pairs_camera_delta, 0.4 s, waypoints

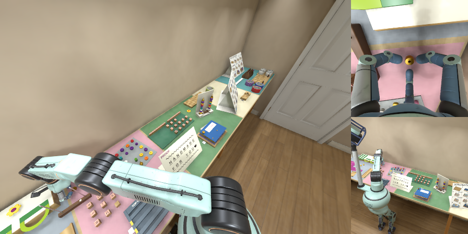R -564 396 647, -1 74 67, -21 -66 73, 33, tips 0 -25 132, 21 12 132, -21 12 133. Base. Camera 741, 0 -74 -67

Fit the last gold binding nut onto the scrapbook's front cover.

position x=+0 y=+14 z=+12 grip=+1 thumb thumb_x=+0 thumb_y=+0 thumb_z=+0 index index_x=+0 index_y=+0 index_z=+0 middle middle_x=-1 middle_y=+1 middle_z=+0 | base forward=+0 left=+0 turn_left=+0.0
